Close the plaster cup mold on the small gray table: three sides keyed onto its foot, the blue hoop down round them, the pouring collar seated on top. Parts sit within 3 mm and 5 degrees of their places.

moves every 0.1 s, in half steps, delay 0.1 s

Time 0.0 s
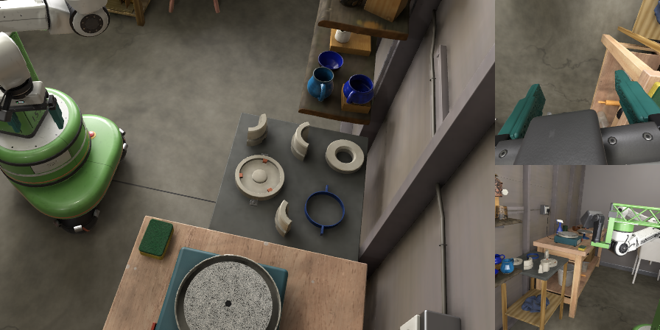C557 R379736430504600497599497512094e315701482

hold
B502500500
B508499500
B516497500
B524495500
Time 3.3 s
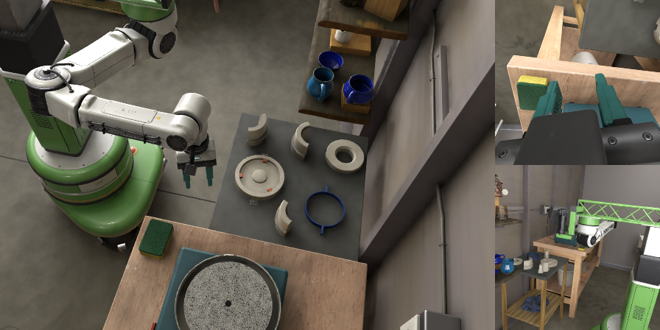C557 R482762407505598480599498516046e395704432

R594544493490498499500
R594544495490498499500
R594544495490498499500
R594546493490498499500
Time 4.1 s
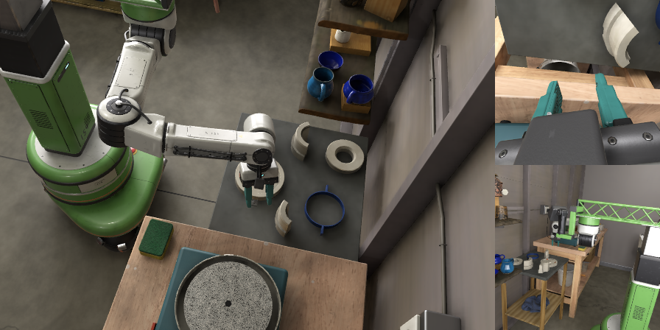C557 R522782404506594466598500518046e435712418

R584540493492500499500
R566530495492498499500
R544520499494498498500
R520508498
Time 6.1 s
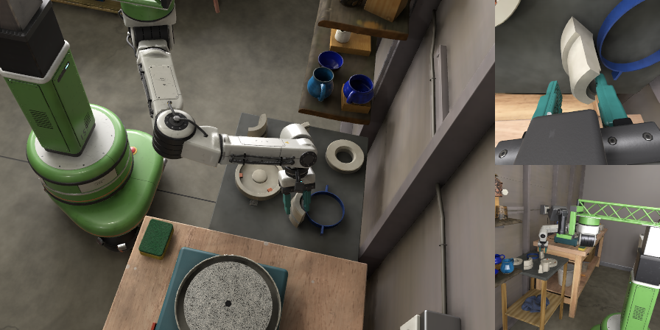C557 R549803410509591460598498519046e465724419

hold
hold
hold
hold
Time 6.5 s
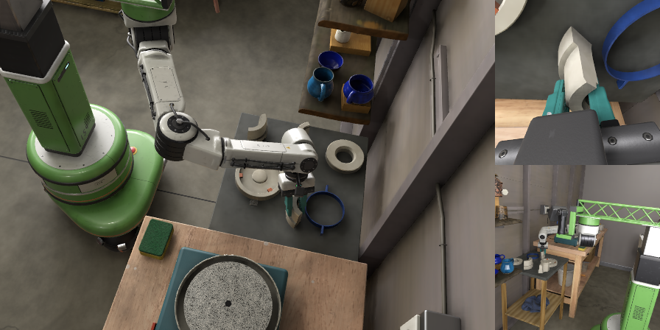C557 R549804410508592461598500519029e466727419

hold
R496476502
R489452509e488478497
R466446531500504500500
R442458553500506500500
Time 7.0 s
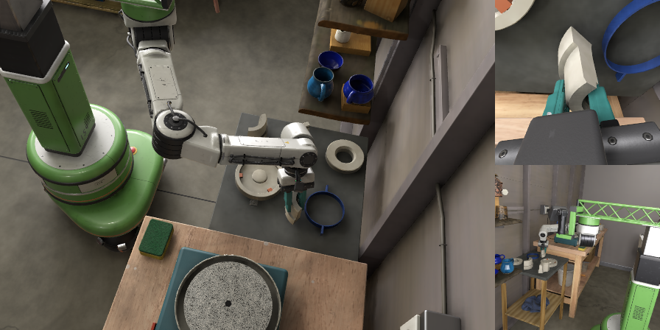C557 R547798412508592461598500519028e464724419

R425474566500506500500
R419488570500506502500
R417496573500506502500
R417498573500506502500
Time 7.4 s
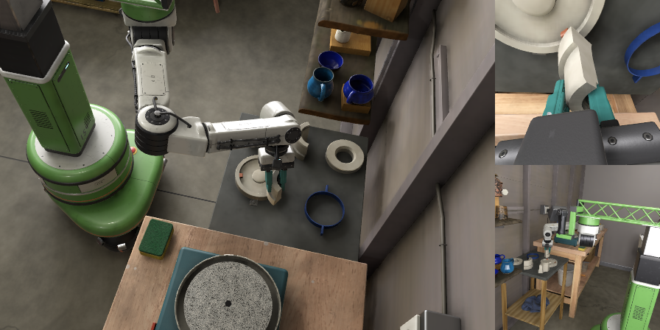C557 R531793425506591460599500515028e455719417

R419500570502508502500
R427502566
R448512548500504500500
R470522526
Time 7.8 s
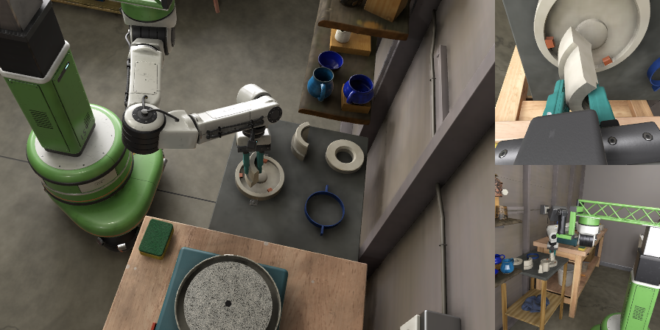C557 R515793439505592460599500511028e448717417

R489518511
R496504504
hold
hold
R500500500
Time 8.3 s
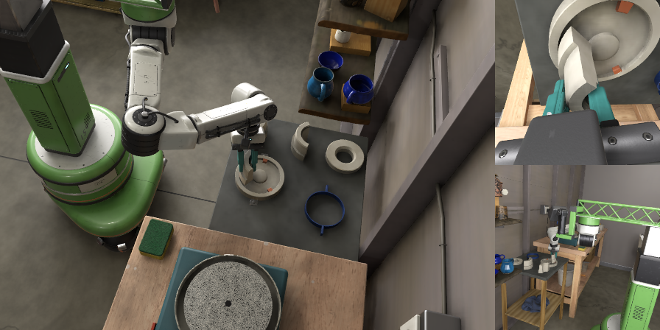C557 R513796442504592460599500510028e447719417

R502504498502494498500
R502508496502488496500
R502510498502488496500
R500510500
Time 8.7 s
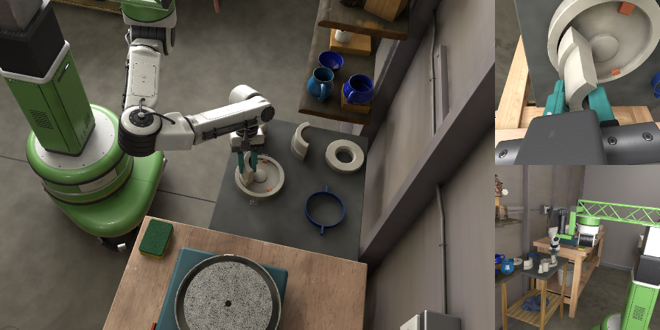C557 R513797441508592461599498515028e445719416

R500508500
R500508500
R500508500
R500508500
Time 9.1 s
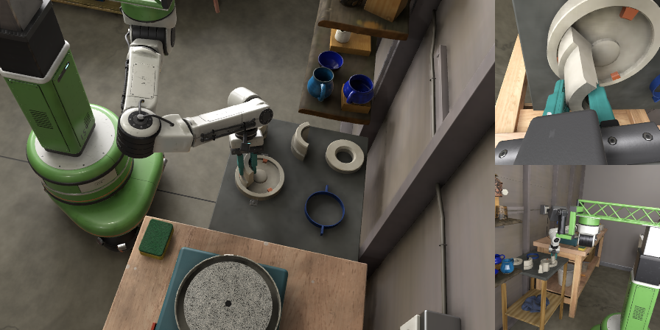C557 R513800441509592461599497517028e444720416

hold
hold
R500500500500500500518
R500498500
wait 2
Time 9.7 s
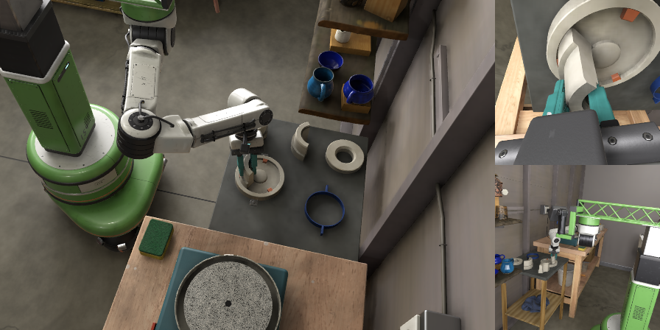C557 R513800441509592462599497517028e444721416

hold
hold
hold
hold
R498474500
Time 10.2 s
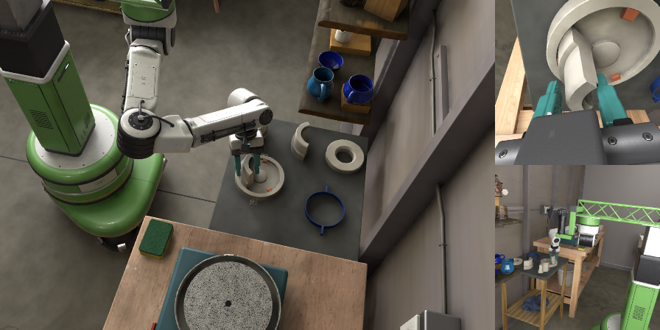C557 R513800441509592461599497517046e444721416

R502448504
R515432515504504502500
R534436527508506501500
R556462548516510503500
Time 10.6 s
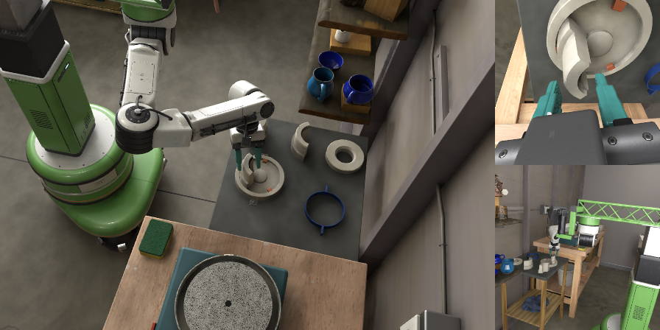C557 R514791442508592463599497516046e445716417

R575492564520514504500
R584508574522516504500
R584510574524516502500
R586508574524516500500
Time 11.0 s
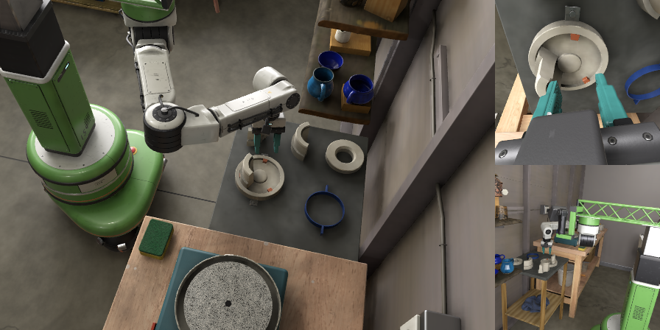C557 R529787455503597475600499506046e463718419

R586508574524514500500
R582510572522514500500
R575514564520514498500
R554520548516510499500
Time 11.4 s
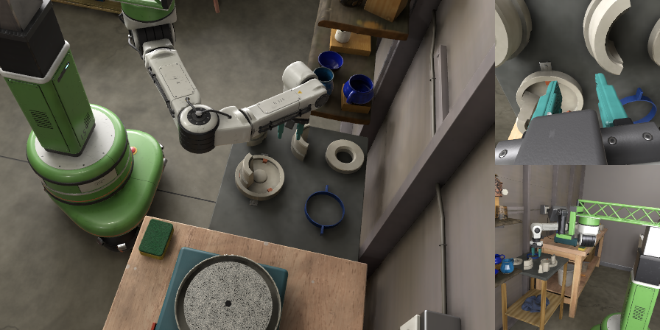C557 R547789471500600492600500495046e481726425

R532524528510506499500
R513516511
hold
R500500500
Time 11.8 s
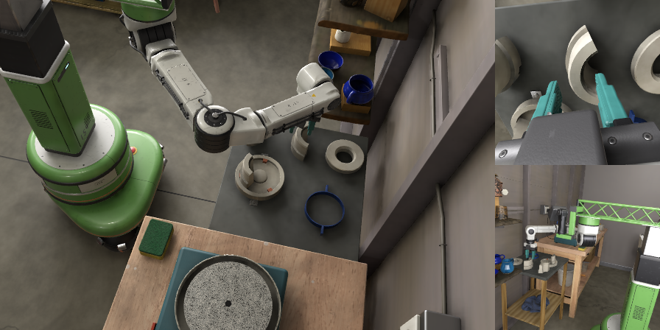C557 R555793478499600500599501489046e488731429

hold
R500502500
R498514498
R498528498
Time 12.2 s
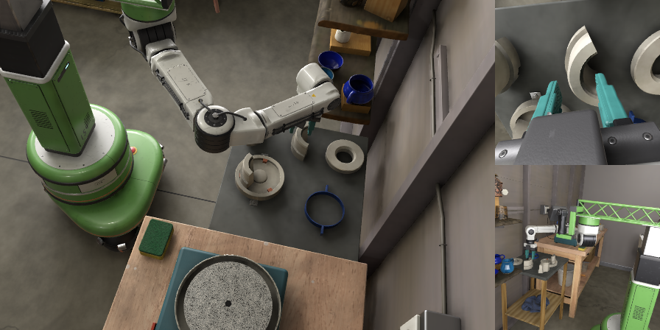C557 R555794478500600500599500490046e489731429

R498536500
R500538500
R500536500
R500530500
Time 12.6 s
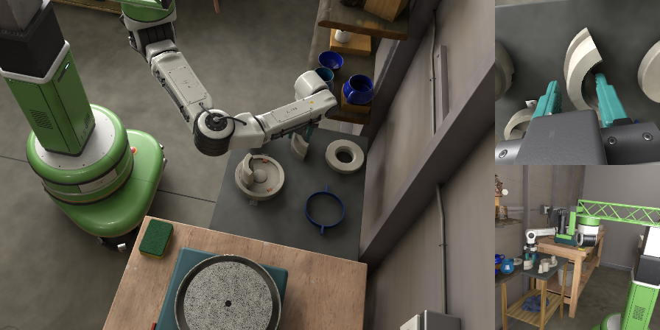C557 R555802478499600500599500490046e488735429

R500516500
hold
R500500500
R498500500500500498469
hold
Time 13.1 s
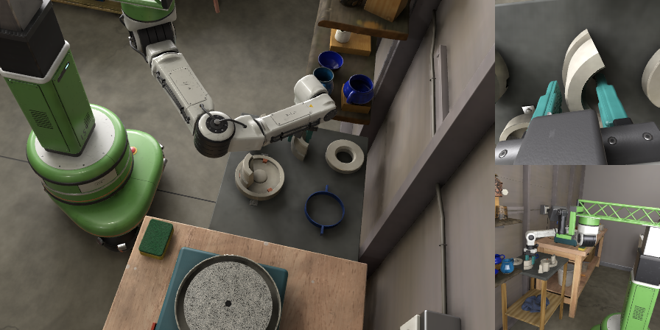C557 R555805478500600500599500490046e488737429

hold
hold
hold
hold
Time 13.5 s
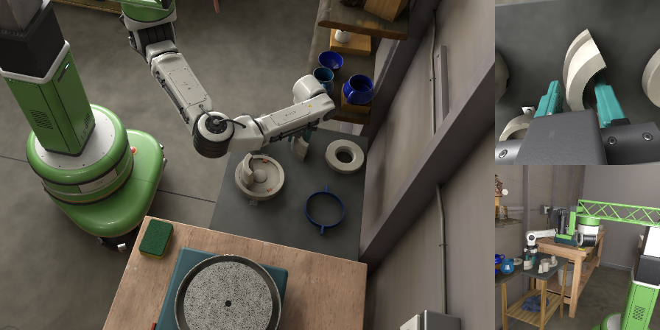C557 R554805478501600500599499490039e488737429

hold
hold
hold
hold
R500476498500496502500
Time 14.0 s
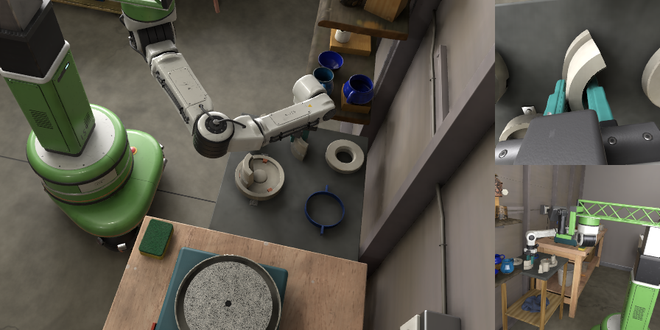C557 R555805478501600500599499490027e488737429

R497454492500490502500
R493450483500478500500
R490462473500468500500
R490476469500464500500
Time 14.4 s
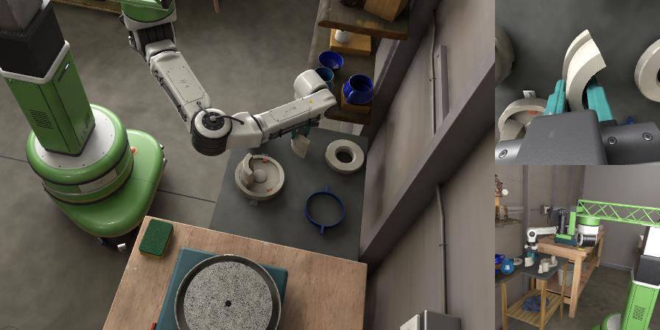C557 R554797475500600500600500501027e487733428

R490486469500464500500
R488494469500462500500
R488496469500462500500
R487498467500464500500
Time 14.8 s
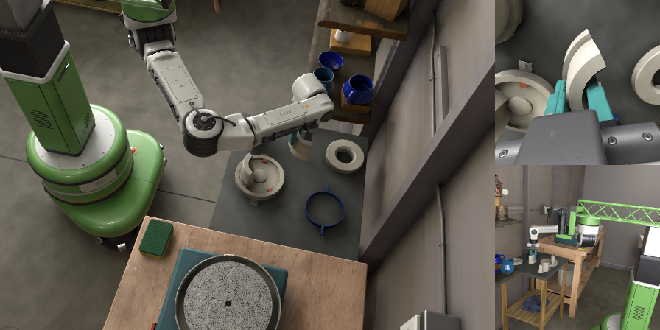C557 R551795468500600500596500529027e482730425

R489498467500464500500
R490498469500462500500
R490498469500462500500
R487498467500464500500
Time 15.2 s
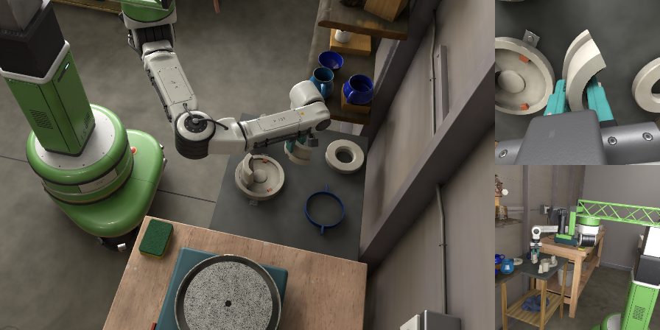C557 R549795461500600500584500554027e477730423

R487498467500464500500
R490498469500462498500
R490498469500462498500
R488496469500464500500
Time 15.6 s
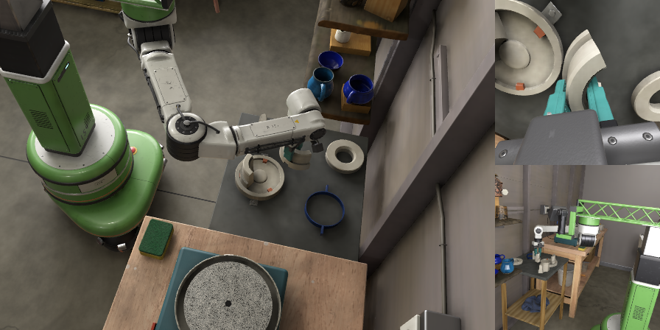C557 R547795454500600500566500575027e472729421

R488496469500464500500
R490498469500462500500
R490498469500462500500
R490498469500462500500e482508495
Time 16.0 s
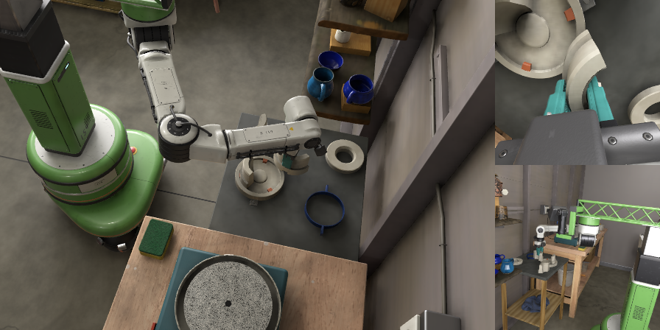C557 R544794448500600500543500590027e467729420

R488498469500464500500e482504495
R487498467500464500500e482498495
R487496467500462500500
R490496469500462500500
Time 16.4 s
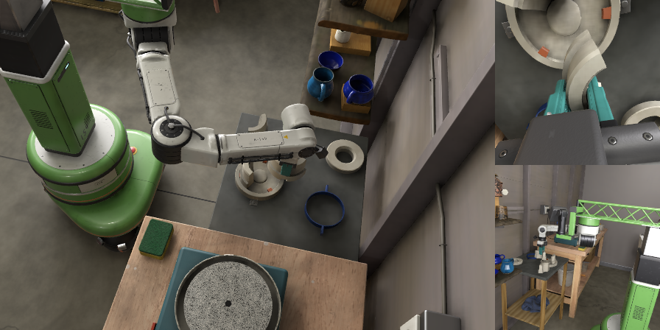C557 R542794441500600500517500599027e463729419

R490498469500464500500
R488498469500464500500
R488498469500462500500
R488498469500462500500
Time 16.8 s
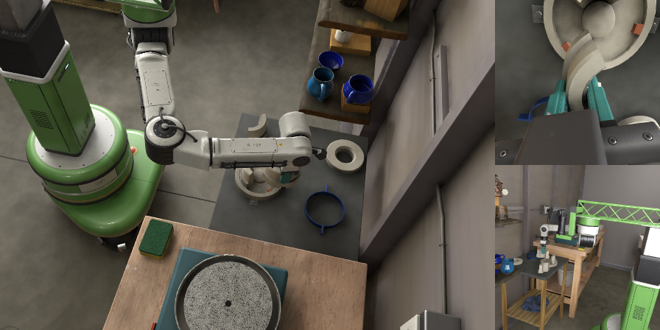C557 R540794434500600500489500599027e459729418

R488498471500462500500
R486498473500462498500
R482502479500464498500
R476508500500470500500
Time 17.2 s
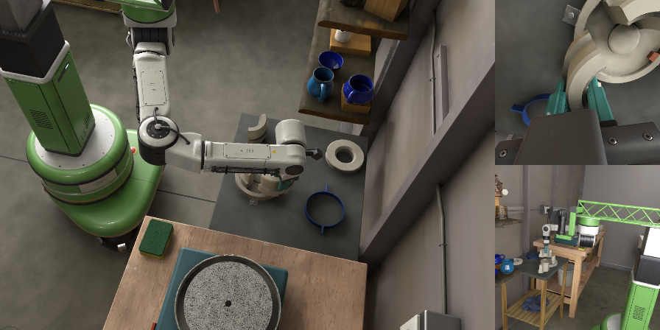C557 R537794427500600500462500593027e455729417

R469512520500476500500
R470512532500486500500
R476510532
R486506521
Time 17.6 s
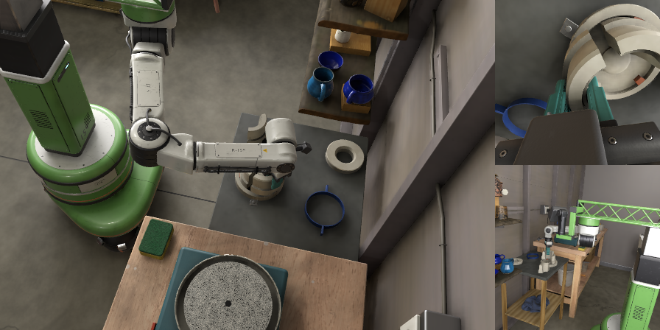C557 R531797432501600500449500586027e450730416

hold
hold
hold
R500498502500498500500
R498500506500498502500
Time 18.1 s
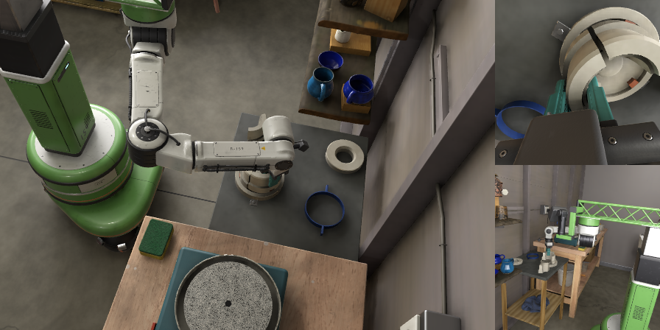C557 R530797433500600500449500586027e449730416

R495504508500498502500
R495506508
R496506506502498500500
R498506504
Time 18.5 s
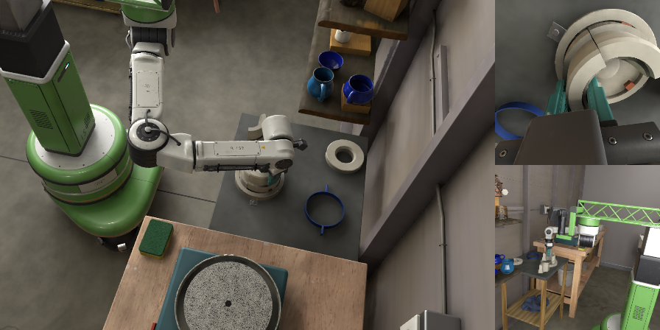C557 R529798435500600500448499585027e449730416

R500508500
R500508498
R500508500
R500508500
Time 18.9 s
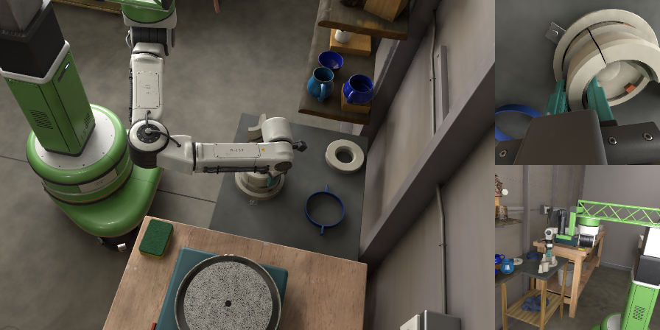C557 R529800435499600501447499585027e449732416

R500506500
hold
hold
R500502500500500500520
R500500500
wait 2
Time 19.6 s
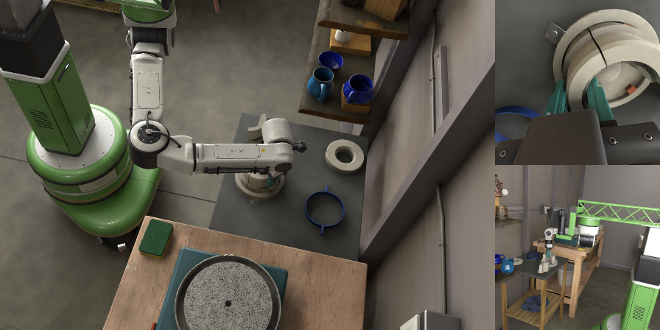C557 R529801435499600501447498585027e449732416

hold
hold
hold
hold
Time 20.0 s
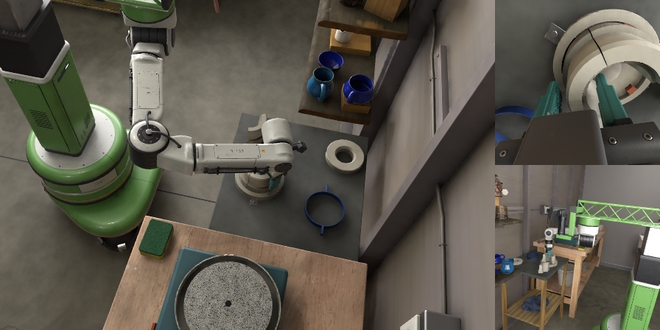C557 R529801435499600501447499585047e449732416

R500476502
R500452504
R497434514
R495434533500498500500
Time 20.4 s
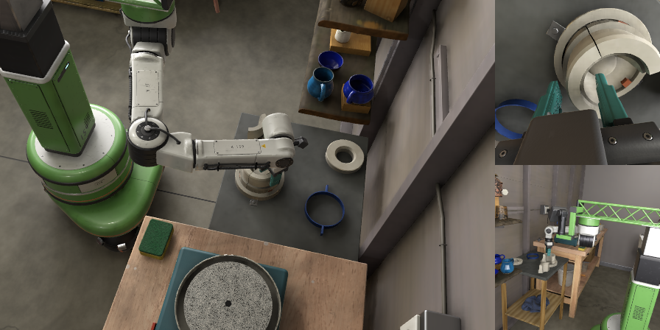C557 R529795436499600501447499585047e449729416

R491458561498496500500e504482500
R485490587500496500500
R484504600500496500500
R484506602500496500500
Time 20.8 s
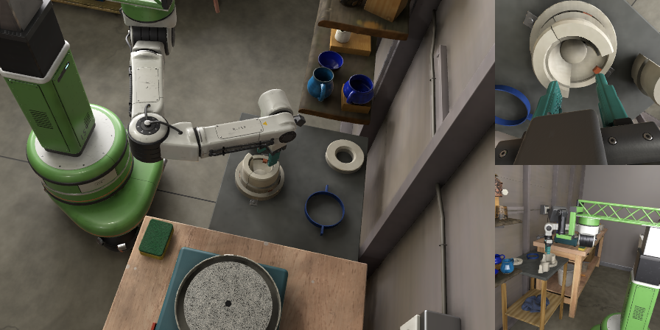C557 R526788450500600501445499584047e450725417

R484506600500496500500
R484508598500496500500
R485510593500494500500
R487512585
